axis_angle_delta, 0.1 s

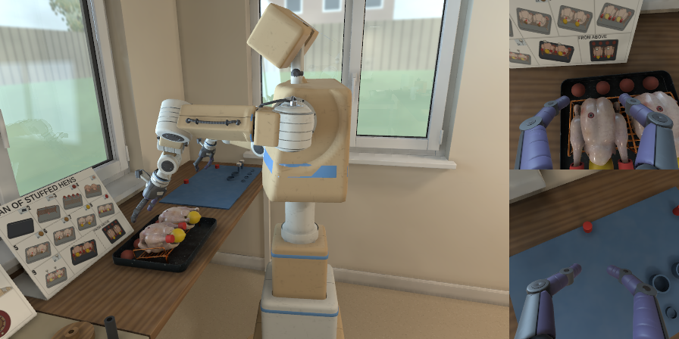R 508 -577 116, 41 -30 -86, -60 -80 0, 38, tips 0 -27 146, 0 27 146. L 543 37 154, 54 -9 -83, -16 -99 0, 76, tips 0 47 146, 0 -46 146. Base. Camera 7 1043 659, 13 -94 -32, -99 -13 -3

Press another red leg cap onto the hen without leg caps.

right position: 0.1 0.1 0.0; thumb: 0.0 0.0 0.0; index: 0.0 0.0 0.0
left position: 0.1 0.1 0.0; gripper: 7.7; thumb: 0.0 0.0 0.0; index: 0.0 0.0 0.0
base: -0.3 -0.6 0.6
